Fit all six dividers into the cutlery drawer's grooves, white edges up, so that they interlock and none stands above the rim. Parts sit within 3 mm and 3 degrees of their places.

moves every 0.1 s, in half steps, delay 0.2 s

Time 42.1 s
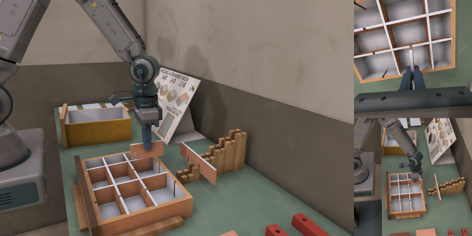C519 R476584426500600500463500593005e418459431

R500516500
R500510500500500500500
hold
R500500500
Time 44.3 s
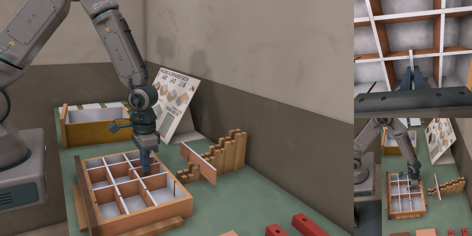C519 R475604425500600500457500590005e432468433

R500502500500500500511
hold
hold
hold
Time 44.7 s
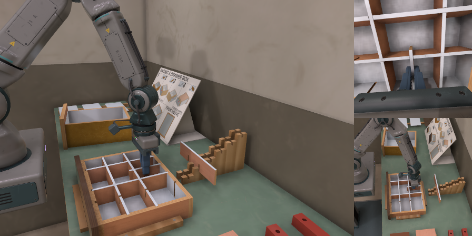C519 R475604425500600500457500590006e432469433

R500494500
R500472500
R502450501500504500500
R518438504500520500500
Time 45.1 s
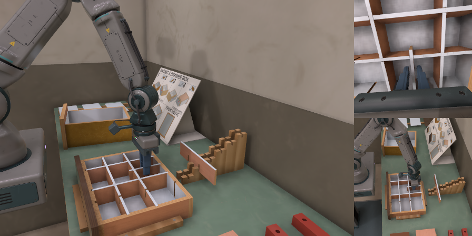C519 R475604425500600500457500590016e432468433

R537440509500540500500
R553460512500558500500e492510535
R561480514500570500500
R566488516497574501500
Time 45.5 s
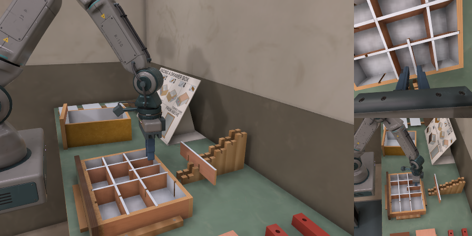C519 R479592426500600500472500596016e425464434

R567488515500574500500
R566488516500574500500
R567488515500574500500
R567490515500574500500
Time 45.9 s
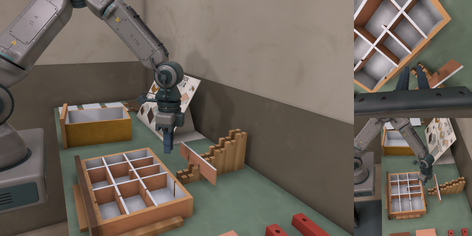C519 R495588430500600500532500595016e428471443

R565490514501574498500
R561500514501570498500
R554516514500560500500e533556528
R535536508500538500500
